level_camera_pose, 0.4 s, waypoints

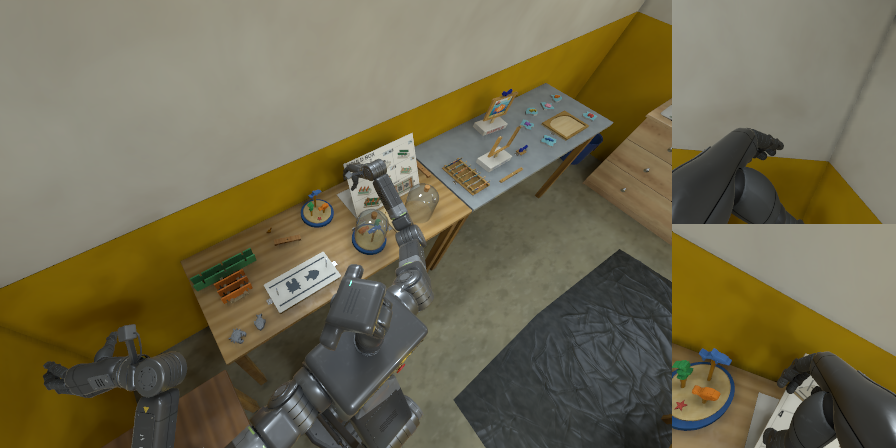R 95 1094 971, -15 99 2, -38 -8 92, 50, tips 15 14 125, 24 79 125, 6 80 126, -10 40 66, -21 39 60. L -528 753 165, -66 50 56, 73 25 63, 96, tips 15 12 123, 21 -106 124, 4 -106 125, -13 -107 122, -28 -104 102. Base. Camera 2139, 2 83 56, 100 -3 0
R524773493485599502462492592050t500500500i500500500m500500500r500500500l500500500 L368688291434550556573525563096t500500500i500500500m500500500r500500500l500500500 B500500500

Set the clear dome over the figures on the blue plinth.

R565764492462593504484489598050t500501500m500499500
